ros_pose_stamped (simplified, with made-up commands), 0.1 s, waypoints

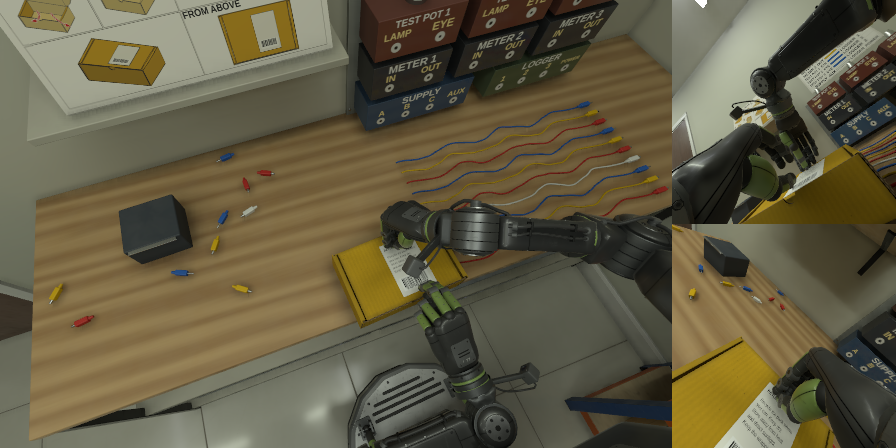R 483 -7 884, -2 10 -99, 96 29 1, 0, tips 13 42 122, 22 48 125, 3 49 123, -12 51 121, -28 53 109. L 358 -22 902, 89 2 -45, -45 -2 -89, 12, tips 15 -33 125, 24 -61 126, 6 -60 126, -10 -40 66, -21 -39 59. Base. Camera 275 190 1539, 40 -15 -90, -38 -93 -1
right_pose: {position: {x: 0.4832, y: -0.0073, z: 0.8838}, orientation: {x: -0.595, y: -0.802, z: -0.035, w: 0.037}}
right_gripper: {position: 0.0000}
right_thumb: {thumb_x: 0.0126, thumb_y: 0.0416, thumb_z: 0.1219}
right_index: {index_x: 0.0223, index_y: 0.0479, index_z: 0.1249}
right_middle: {middle_x: 0.0032, middle_y: 0.0489, middle_z: 0.1231}
right_ring: {ring_x: -0.0122, ring_y: 0.0510, ring_z: 0.1213}
right_little: {little_x: -0.0277, little_y: 0.0533, little_z: 0.1092}
left_pose: {position: {x: 0.3577, y: -0.0219, z: 0.9024}, orientation: {x: -0.612, y: 0.593, z: -0.365, w: 0.374}}
left_gripper: {position: 0.0122}
left_thumb: {thumb_x: 0.0148, thumb_y: -0.0332, thumb_z: 0.1246}
left_index: {index_x: 0.0238, index_y: -0.0606, index_z: 0.1258}
left_middle: {middle_x: 0.0061, middle_y: -0.0601, middle_z: 0.1256}
left_ring: {ring_x: -0.0097, ring_y: -0.0401, ring_z: 0.0659}
left_little: {little_x: -0.0215, little_y: -0.0391, little_z: 0.0591}
base: {forward: 0.0000, left: 0.0000, turn_left: 0.000}

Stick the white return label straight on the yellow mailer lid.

right_pose: {position: {x: 0.4829, y: -0.0092, z: 0.8772}, orientation: {x: -0.597, y: -0.801, z: -0.030, w: 0.040}}
right_gripper: {position: 0.0002}
right_thumb: {thumb_x: 0.0119, thumb_y: 0.0436, thumb_z: 0.1211}
right_index: {index_x: 0.0233, index_y: 0.0538, index_z: 0.1269}
right_middle: {middle_x: 0.0030, middle_y: 0.0526, middle_z: 0.1254}
right_ring: {ring_x: -0.0123, ring_y: 0.0512, ring_z: 0.1215}
right_little: {little_x: -0.0276, little_y: 0.0532, little_z: 0.1093}
left_pose: {position: {x: 0.3499, y: -0.0178, z: 0.8993}, orientation: {x: -0.613, y: 0.594, z: -0.364, w: 0.374}}
left_gripper: {position: 0.0120}
left_thumb: {thumb_x: 0.0150, thumb_y: -0.0337, thumb_z: 0.1244}
left_index: {index_x: 0.0239, index_y: -0.0605, index_z: 0.1258}
left_middle: {middle_x: 0.0060, middle_y: -0.0600, middle_z: 0.1257}
left_ring: {ring_x: -0.0097, ring_y: -0.0394, ring_z: 0.0652}
left_little: {little_x: -0.0214, little_y: -0.0392, little_z: 0.0588}
base: {forward: 0.0006, left: -0.0007, turn_left: 0.000}
